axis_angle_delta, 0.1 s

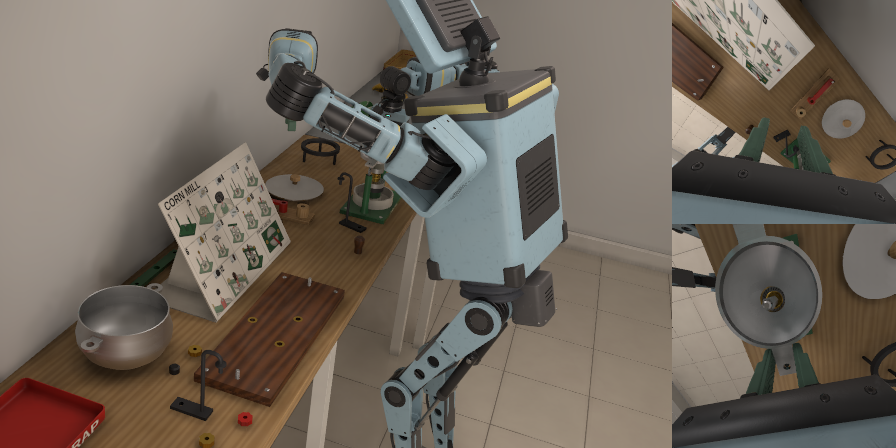R 413 -229 173, 0 1 -100, 97 25 0, 25. L 480 178 330, 0 0 -100, 71 -71 0, 41. Base. Camera -611 1661 1020, 47 -75 -47, -82 -57 10

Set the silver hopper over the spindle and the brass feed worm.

right position: 0.0 0.0 -0.2; rotation: 0.94 0.30 0.14 0.2; gripper: 0.0
left position: 0.0 0.0 0.0
